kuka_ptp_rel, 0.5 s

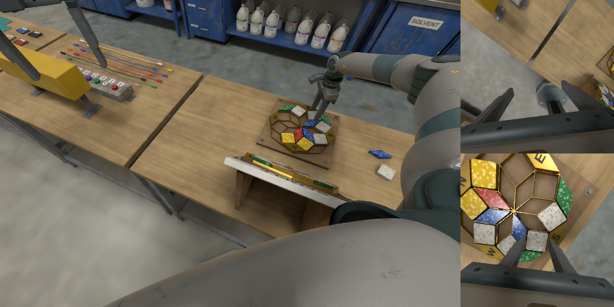R joints 71 59 -98 58 -85 64 -70, 614 -632 49, 0 0 -100, 93 -38 0, 60. L joints 113 33 -95 92 -71 96 -121, 621 173 469, 0 0 -100, 0 -100 0, 128. Torso joints 864. Base. Head -20 57. Camera 123 -26 735, 51 -19 -84, -34 -94 0

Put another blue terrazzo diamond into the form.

R: PTP_REL {A1 3.18, A2 1.60, A3 -2.55, A4 2.62, A5 0.69, A6 0.85, A7 2.17}
L: PTP_REL {A1 0.04, A2 -0.01, A3 0.02, A4 -0.04, A5 0.03, A6 0.05, A7 -0.02}
